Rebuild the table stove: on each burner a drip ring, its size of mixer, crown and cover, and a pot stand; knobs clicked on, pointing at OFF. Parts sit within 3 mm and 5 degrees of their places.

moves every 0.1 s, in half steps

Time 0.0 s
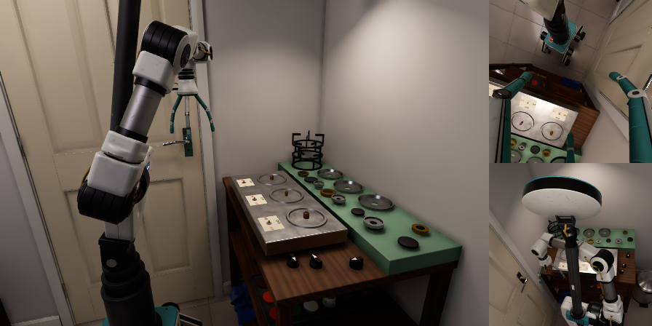C520 R448563514500600500493500600175t500404700i583548700m417548700e453493424

R497498501
R497494501
R496484501e498488499
R494470500501500498500e494474500
R491454501e487460500
R491440501e487454500
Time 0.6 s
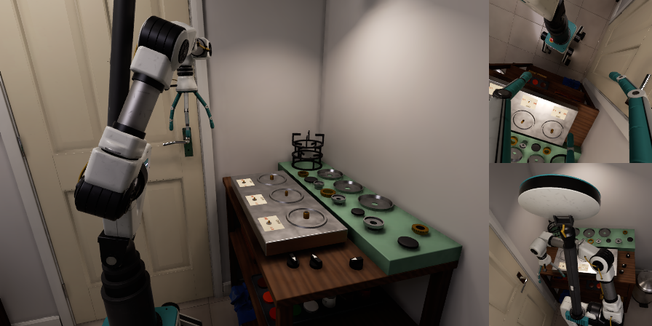C520 R447559514501600500493500600175t500404700i583548700m417548700e452489424

R496434501e487452502
R497438501e489452501
R497442501e489452501
R497446501e491452501
R497446501e491452501
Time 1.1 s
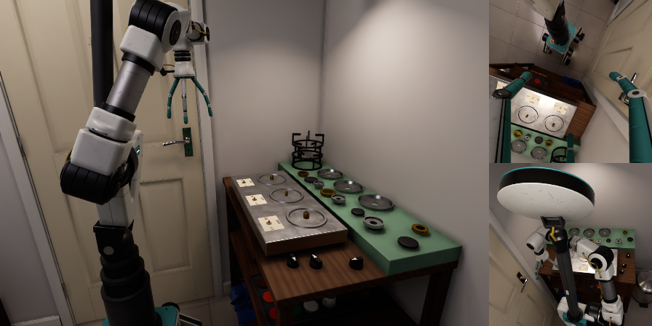C520 R447547514501600501493499600175t500404700i583548700m417548700e449479424

R499448502e491452501
R500448500e493452502
R500446500e493452502
R500446500e495452502
R499448502e495452502
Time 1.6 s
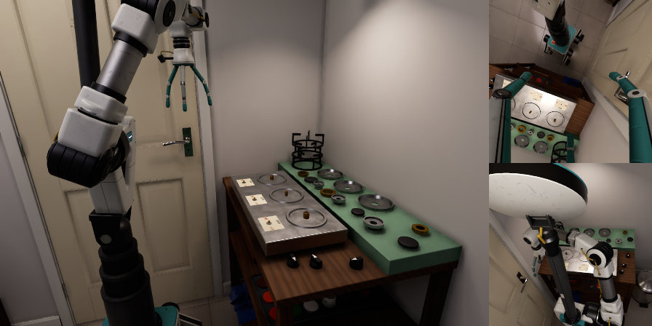C520 R447537514500600500493500600175t500404700i583548700m417548700e447469424

R499448502e497452503
R501448503e499454502
R501450503e501454503
R502462501e504456501
R500476500499500502500e506472502
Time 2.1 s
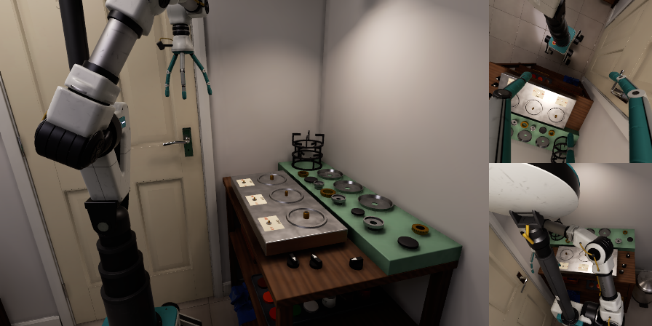C520 R447526514501600501493500600175t500404700i583548700m417548700e446459424

R500490500e508488501
hold
hold
hold
hold
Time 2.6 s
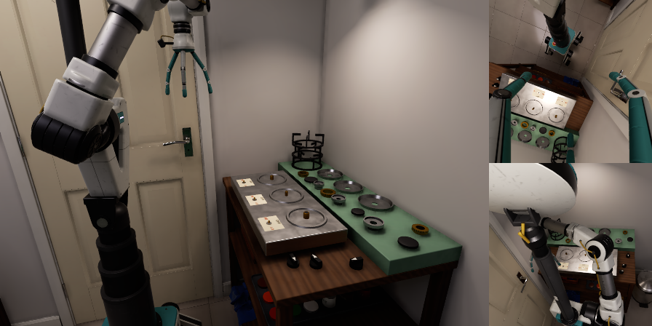C520 R448525514499600500493500600175t500404700i583548700m417548700e447457424

hold
hold
R500496500
R504494495
R510490489502498501500
R517484481506498502500e524504472
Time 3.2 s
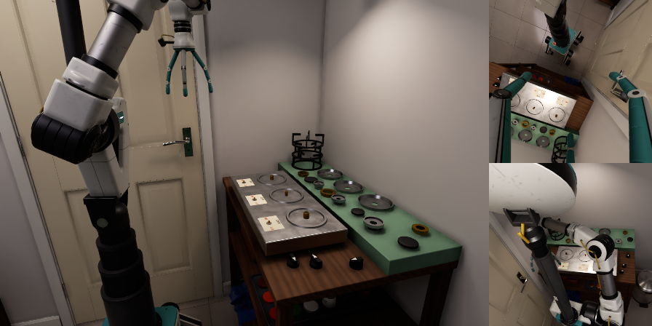C520 R449524513499600501492499600175t500404700i583548700m417548700e447457423

R526480473508496503500e533506459
R535476465509496505500e540510450
R545474456509496505500e545514442
R552472448511494506500e551520431
R559472438511494504500e555524419
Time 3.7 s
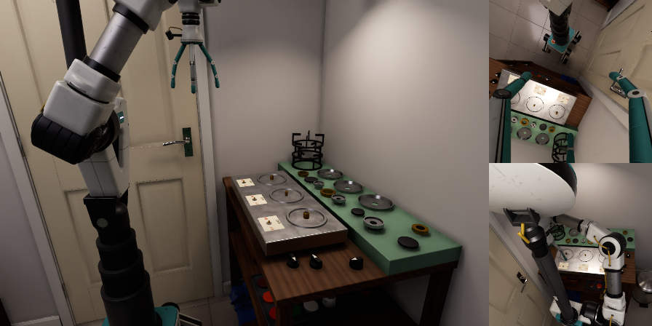C520 R458519505496600508489492599175t500404700i583548700m417548700e455459413

R569474428513494505500e558530410
R577480418513496505500e561538401
R584486410515498505500e562548392
R591492400515498505500e559558383
R597500389515500505500e555568377
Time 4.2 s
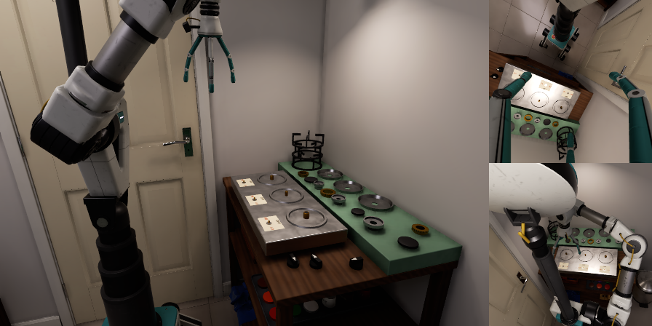C520 R475516488492598519487480597175t500404700i583548700m417548700e468467392

R600510380516500503500e548578371
R602524370516502503500e542588366
R602534362515506501500e532596363
R599546352513508500500e520602361
R595556345511510498500e506606360
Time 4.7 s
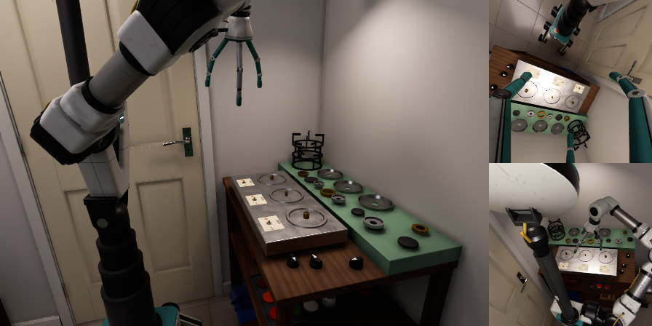C520 R496522460491595530491469595175t500404700i583548700m417548700e476485364

R589568338510512497500e491612360
R581578331508514496500e475612363
R571586323505518498500e461612368
R560594318501520496500e444608373
R546600315498520495500e429600381
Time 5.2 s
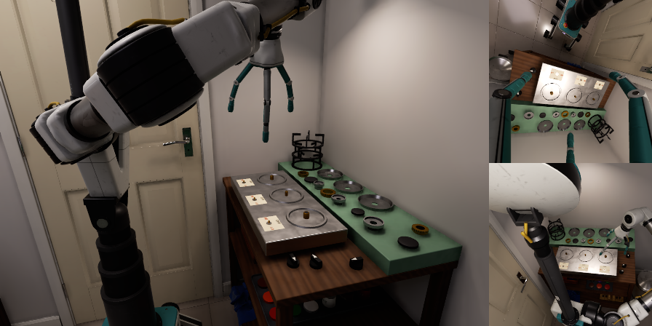C520 R513539424497593536501464593175t500404700i583548700m417548700e471508335

R532602314495520496500e417594389
R515604313492522497500e406586398
R500604314488522498500e397582406
R486602318485522499500e391570416
R472596323483522501500e387560428
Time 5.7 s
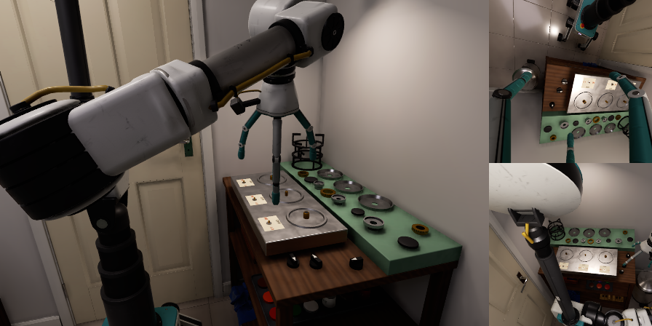C520 R516561385504595531515469594175t500404700i583548700m417548700e451526314

R461590330482522502500
R450582337480520502500
R442574347480518504500
R435566357480518504500
R431558369479516506500
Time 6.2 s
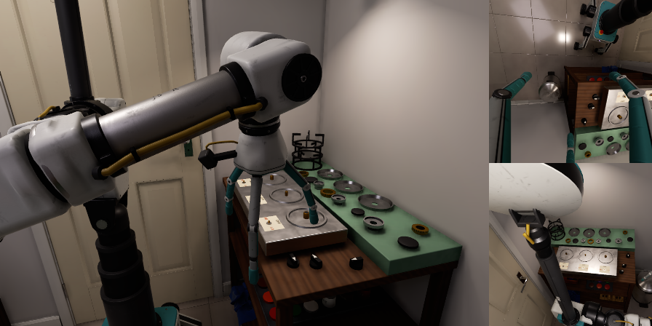C520 R506578351505598518528482594175t500404700i583548700m417548700e427534303

R431548381479514506500
R433540394481512506500e414506485
R436530408483512507500e420500492
R441524420485510506500
R446518435485508506500
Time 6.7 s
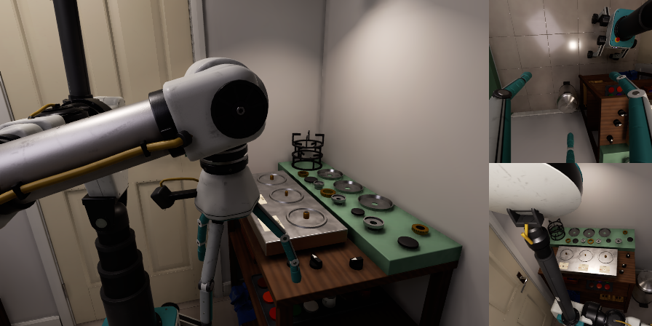C520 R493586330502600506536493593175t500404700i583548700m417548700e410535300

R456512449488506504500
R466508463490504503500
R477504475495504502500
Re487488500
hold
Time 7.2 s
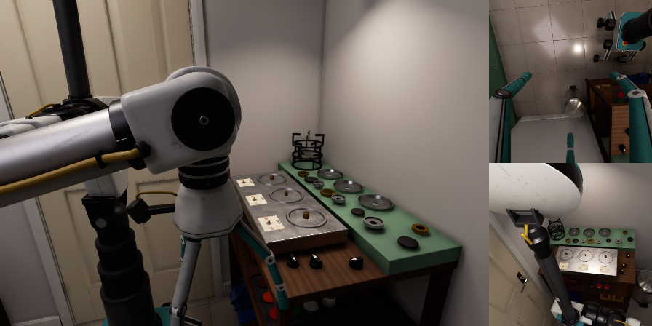C520 R487588321500600501540499592175t500404700i583548700m417548700e403535299

hold
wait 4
R497496503
R496494505
hold
hold
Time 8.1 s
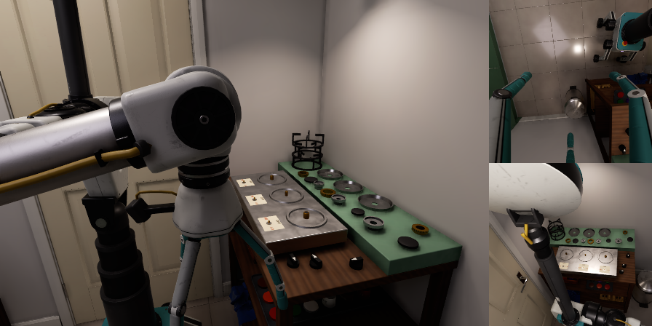C520 R487588322500600500540500592175t500404700i583548700m417548700e403535299

hold
hold
B500500503
B499500511
B498501522
B496501533
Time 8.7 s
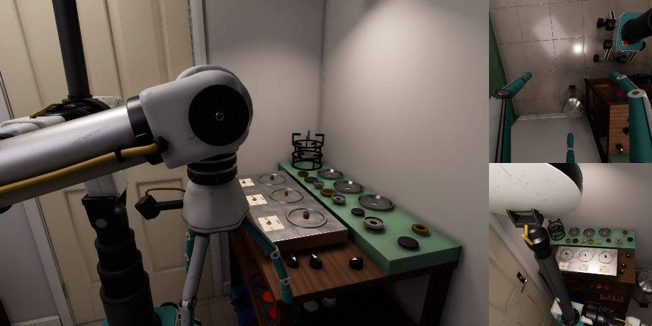C520 R489588324500600501538499593175t500404700i583548700m417548700e407535300

B495501543
B494501553
B494502561
B493502568
B493502574
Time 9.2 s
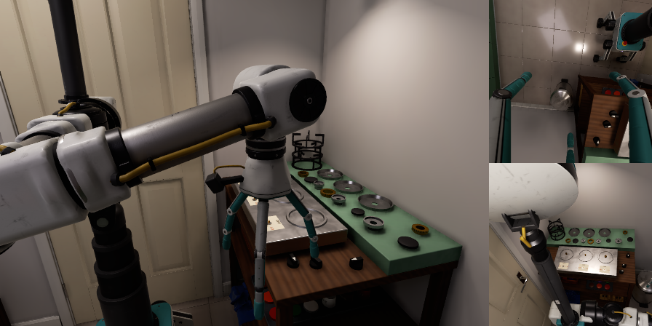C520 R509588348500600501518499598175t500404700i583548700m417548700e432535307

B492502578
B492502580
B491502581
B491501581
B492501579
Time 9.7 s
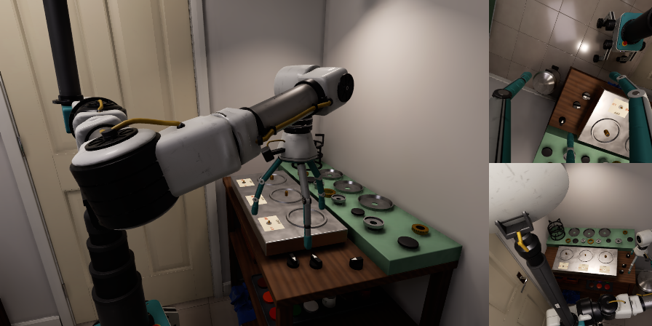C520 R527588387500600500488500599175t500404700i583548700m417548700e466535326

B493502574
B493502569
B493502562
B494501555
B495501545
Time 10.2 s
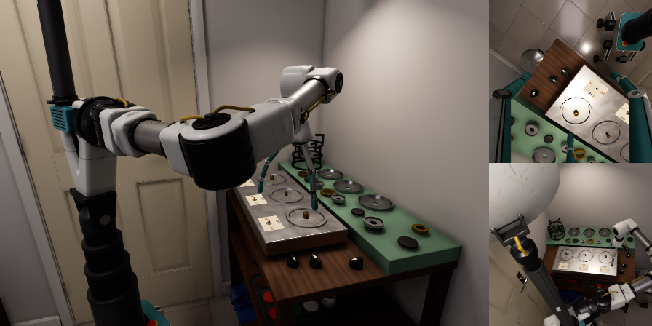C520 R534588423500600500464500593175t500404700i583548700m417548700e489535348

B496501535
B498501524
B499500513
hold
hold
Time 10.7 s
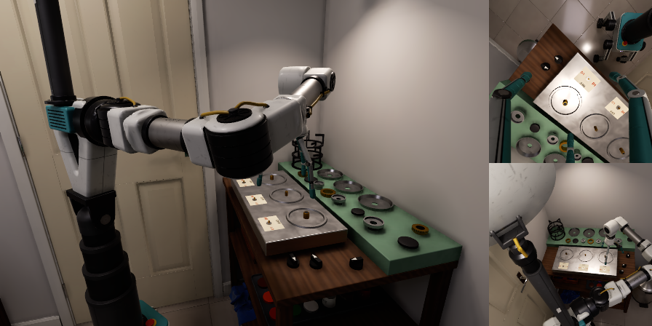C520 R534588435500600500457500590175t500404700i583548700m417548700e495535357

hold
hold
hold
B502499505
B509497518
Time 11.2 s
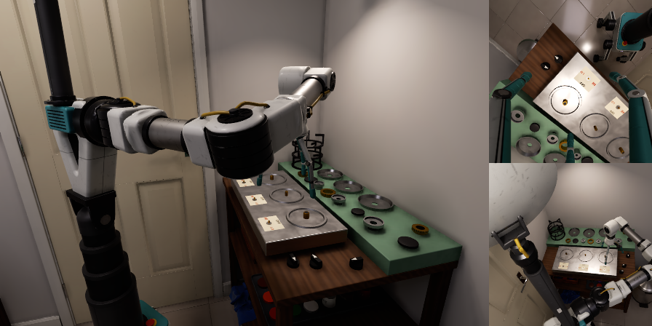C520 R534588436500600501456499590175t500404700i583548700m417548700e496535357

B519495535
B528493551
B533492560
B534492563
B531493558
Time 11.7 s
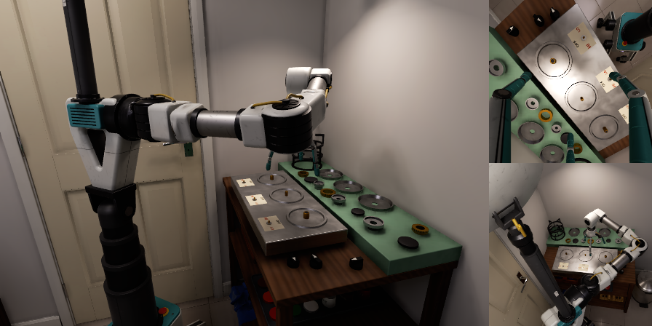C520 R545588478499600500439499580175t500404700i583548700m417548700e520535390

B525494547
B516496530
hold
hold
hold
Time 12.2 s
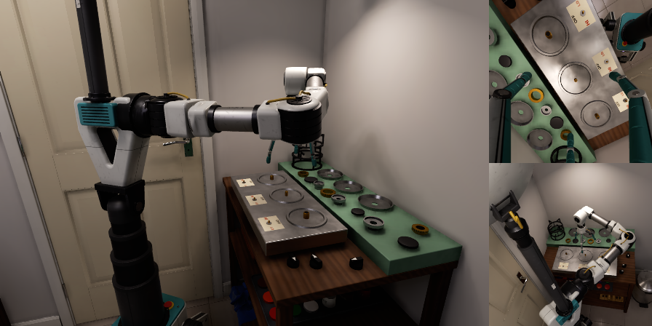C520 R546588494500600500434500575175t500404700i583548700m417548700e530535408

hold
hold
hold
hold
hold
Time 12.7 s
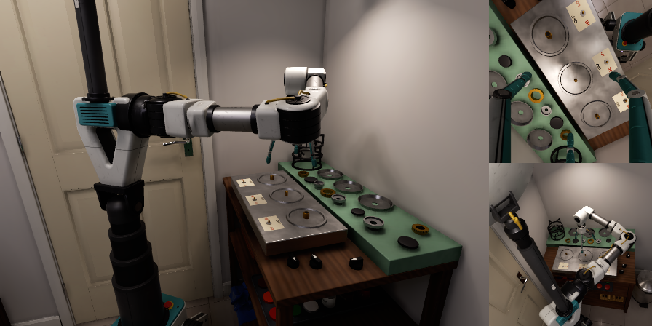C520 R546588494500600500434500575175t500404700i583548700m417548700e530535408

hold
R518504504t500504500i497498500m503498500
R539510509t500509500i492495500m508495500
R568520517t500512500i490494500m510494500
R588528522t500511500i490495500m510495500
R604532525t500504500i499500500m501500500
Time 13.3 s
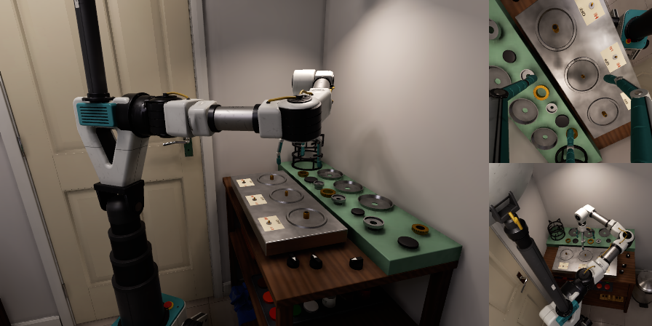C520 R553590496499600500434499575155t500416700i573542700m427542700e532535412

R614536526t500514502i482490503m518490503
R617536527t500501500i499499500m501499500
R619538528t500501499i500500499m500500499
R619536528t500511500i488493500m512493500
R619538528t500536500i456475498m544475498
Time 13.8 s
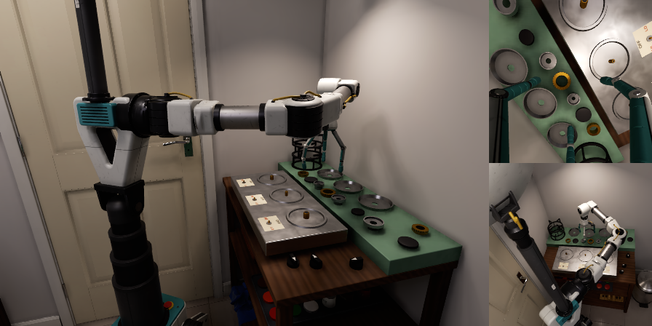C520 R580599502498600500434499575131t500428700i562536701m438536701e536536425

R619538528t500498499i501501499m499501499
R616540527t500481499i521512498m479512498
R602548524t500479499
R582556520
R555558512
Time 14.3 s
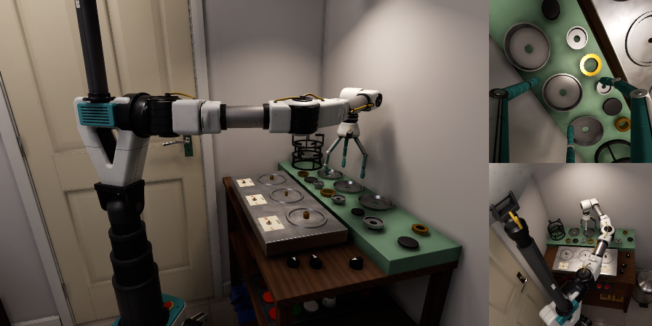C520 R601608507498600500434499575138t500424700i565538700m435538700e539539445

R532552507
R512536502
R503520499
R498506499
hold
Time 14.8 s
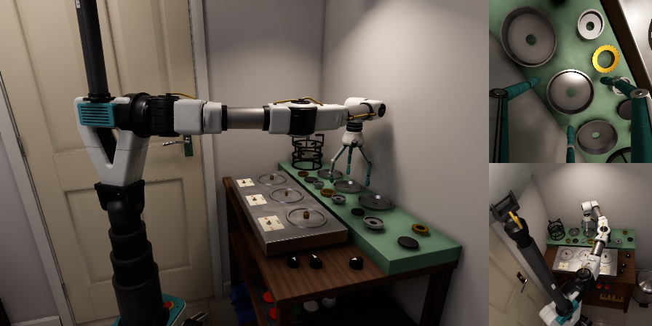C520 R608617509499600500434499575139t500424700i566538700m434538700e539541450

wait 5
R494496498
hold
hold
hold
R494512500t500502500i498499500m502499500
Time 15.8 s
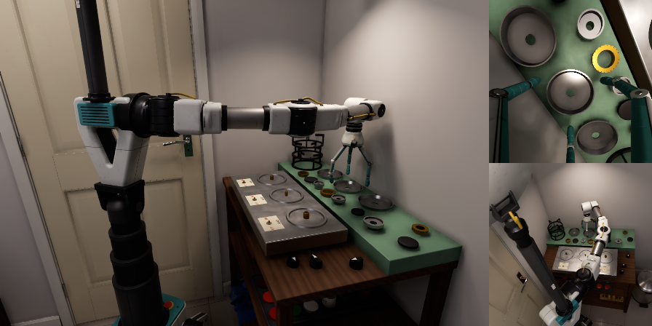C520 R608617509500600500434500575139t500424700i566538700m434538700e539541450

R494528500t500504500i496497500m504497500
R494534500t500504500i496497500
R496530501t500500499i499499500m501499500
Rt500513501i483490501m517490501
Rt500502500i499500500m501500500
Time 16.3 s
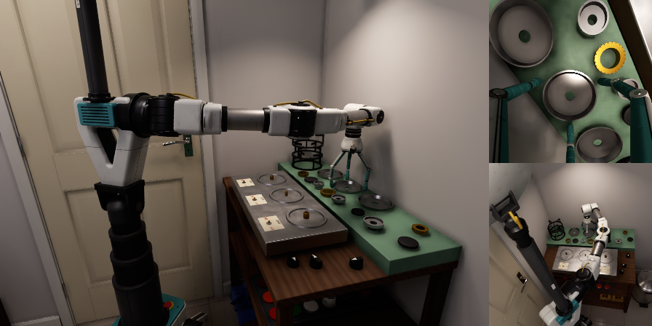C520 R607623509500600500434500575121t500431700i557533700m442533700e539543450

hold
R496498499i508505499m492505499
R496498499i503502500m498501500
hold
Rt500505500i496497500m504497500
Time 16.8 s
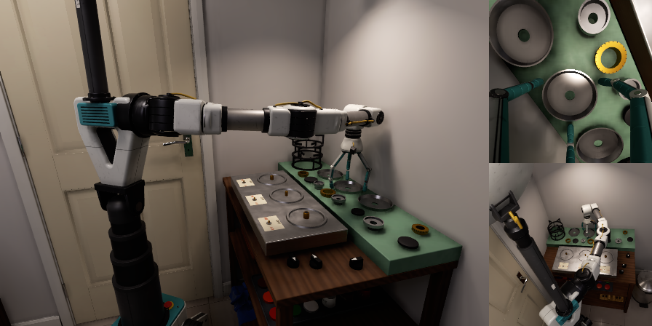C520 R607623509500600500434500575128t500430700i562536700m439535700e539544450

Ri496498500m504498500
Rt500505500i496498500m504498500
Rt500505500i496498500m504498500
Rt500505500i496498500m504498500
Rt500505500i496497500m504498500
Rt500501500i499499500m501499500
Rt500505500i493496500m507496500
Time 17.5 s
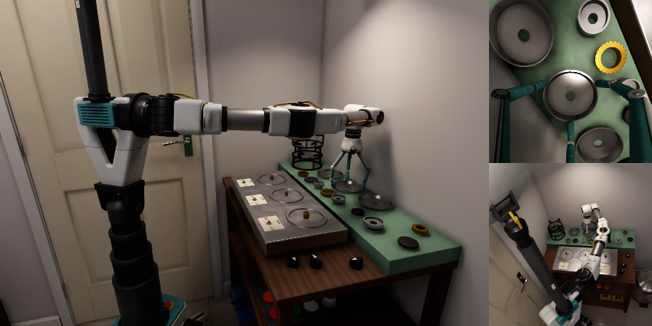C520 R607623509500600500434500575113t500438699i555532699m445532699e539544450

Rt500508500i490494500m510494500
Rt500509500i490494500m510494500
R496492499t500510500i489494500m511494500
R496478499t500510500i488494500m512493500
R494456500t500511500i487492500m514492500
